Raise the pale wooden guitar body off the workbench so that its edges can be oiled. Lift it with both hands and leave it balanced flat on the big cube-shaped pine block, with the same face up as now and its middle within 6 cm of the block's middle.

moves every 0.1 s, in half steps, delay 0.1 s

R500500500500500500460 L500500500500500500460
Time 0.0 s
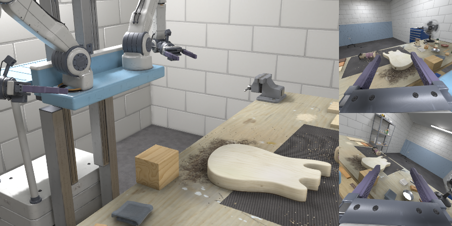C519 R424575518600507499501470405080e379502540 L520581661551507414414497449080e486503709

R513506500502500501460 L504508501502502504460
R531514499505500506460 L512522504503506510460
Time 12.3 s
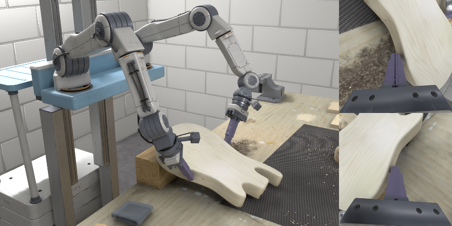C519 R518643510541583537493543410000e463531521 L551643568463581454433443453000e534535620

hold
hold
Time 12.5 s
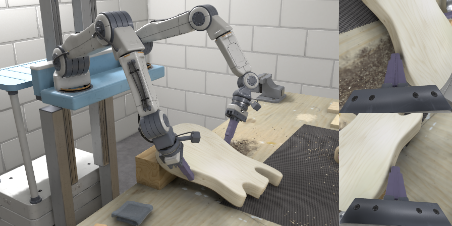C519 R518643510541584536493542410000e464531521 L551643567463581454432443453000e534534619

hold
hold
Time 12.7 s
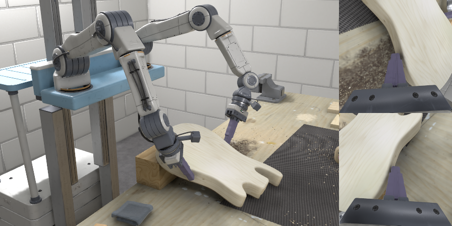C519 R518643510541584535492542409000e464531521 L551643567464581455432444453000e534534619

R508488519502498497500 L491488486497498498500
R510474523500498493500 L487476480494498495500
R509458524497498488500 L485462481490498490500
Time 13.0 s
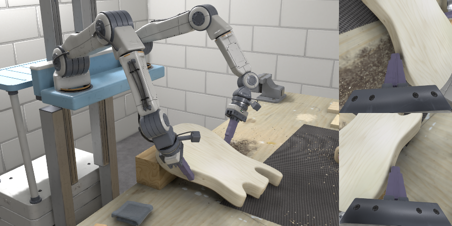C519 R518643510541584535492542409000e464530521 L551643567464582455432444453000e534534619

R505446526495496481500 L482446481485498486500
R501440528493496477500 L477440480482500484500
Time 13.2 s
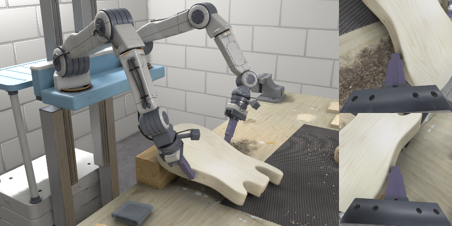C519 R518642510543584533493539408000e463528523 L551642567467582454430446453000e533531619

R498442529491496473500 L475442481479500481500
R495446529491496473500 L473446482479500481500
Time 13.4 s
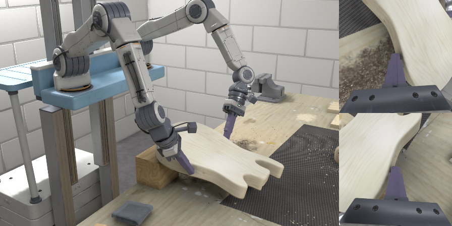C519 R518637510547583530495536407000e461524524 L551638568471583452427448455000e530526620

R495452529492494474500 L472452484479498481500
R495462529495494476500 L473460482479498484500
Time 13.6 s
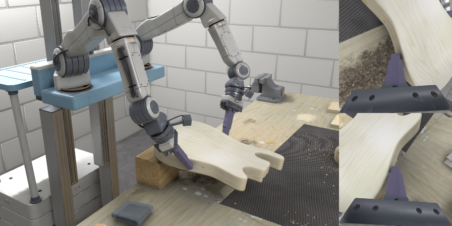C519 R516633510552581525497532405000e459519525 L550634568476583449424452457000e528522621

R498470529497494480500 L476468482481500488500
R501480528501494486500 L479476481
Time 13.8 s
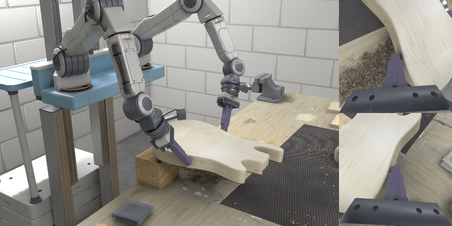C519 R515630511557579522498528404000e457517526 L548632568481582446421455459000e526518622

hold
hold
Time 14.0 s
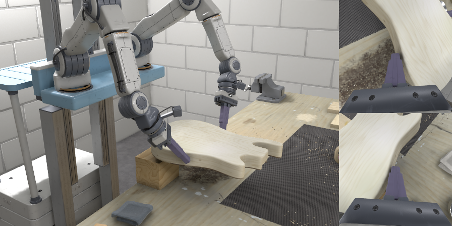C519 R515629511560578521499526403000e455515526 L548630568484581444419457460000e524516623

R511494526506494495500
L487488480
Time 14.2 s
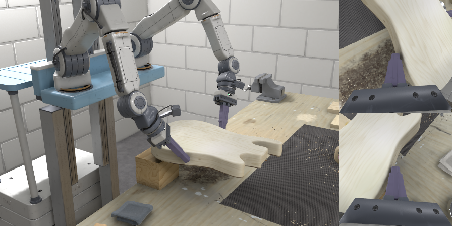C519 R514629511560577520500525403000e455515526 L547630568485581443419457460000e524515623

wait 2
R498494529 L476490482
R486494532 L462490484
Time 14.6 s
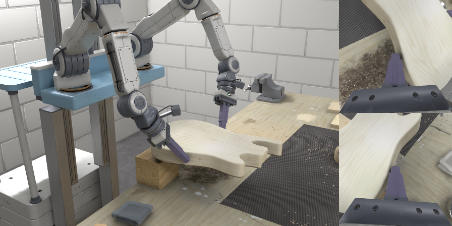C519 R514629511560577520500525403000e455515526 L547630568485581443419457460000e524515623

R469494534 L446490489
R458494536 L434488490
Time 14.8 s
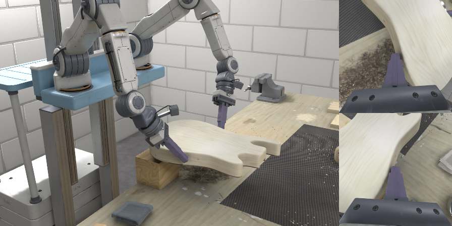C519 R512629511560577520500525403000e454514526 L546630568485581443419457460000e524515623

R448496538 L423488492
R440496539 L415490493
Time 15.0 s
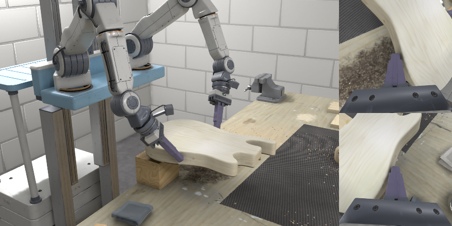C519 R509628512560577520500525403000e453513526 L542630569485581443419457460000e522514623

R434494540 L412488493
R431494541 L409490494
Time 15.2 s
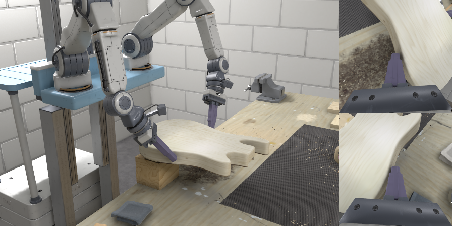C519 R503628513560577520500525403000e450512526 L536630570485581443419457460000e521512623

R431496541 L409490494
R430496542 L408490495
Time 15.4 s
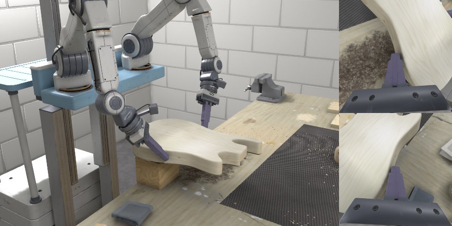C519 R497628514560577520500525403000e447511525 L530630571485581443419457460000e518510622

R430496542 L408490495492500504500
R432496543 L410488496
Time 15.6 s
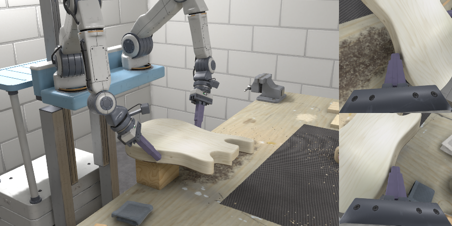C519 R491628515560577520500525403000e443510524 L524630572485581443419457460000e516508622

R433498542 L411490495
R436500541 L415494493
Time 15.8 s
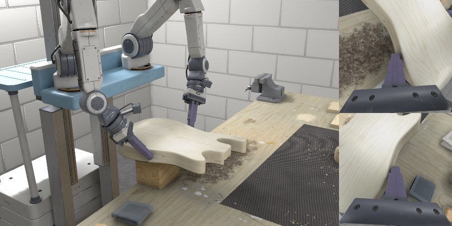C519 R485628516560577520500525403000e440509523 L518630574485581444419457459000e514507621

R441504541 L423500492
R452510539 L433506489
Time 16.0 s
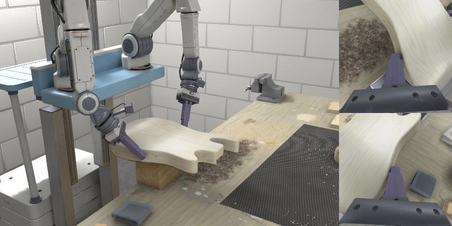C519 R480629517560578520500525403000e436508523 L512630575485581444419457459000e512506620

R511498499500500500500 L511498499500500500500
hold
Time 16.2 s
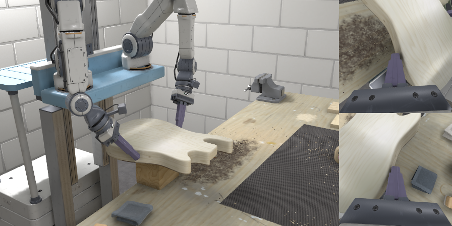C519 R475630518560578520500525403000e433508521 L508631576485581444420457459000e511506618

hold
hold
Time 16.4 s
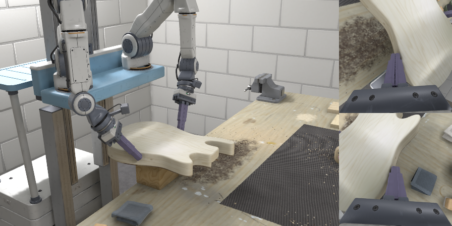C519 R479629518559578519500524403000e435508522 L511630575486582444419458459000e511506618

L504498501
hold
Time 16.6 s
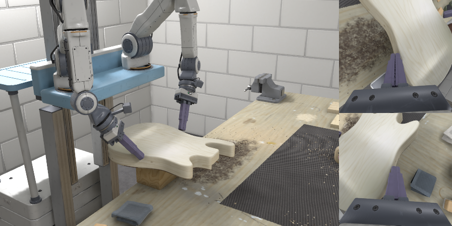C519 R480629517560578519500524403000e436508522 L512630575486582444419457459000e511506619

hold
L500498500
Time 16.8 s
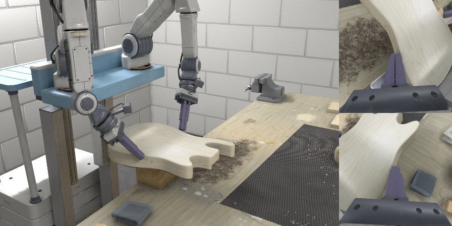C519 R480629517560578520500525403000e436508522 L512630575485581444419457459000e511506619

R500498497 L503498502
R494496488 L507496513
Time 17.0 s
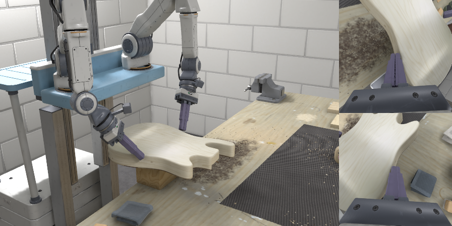C519 R480629517560578520500525403000e435508522 L512630575485581444419457459000e512506619

R485494473 L515492527
R474486455 L524486544
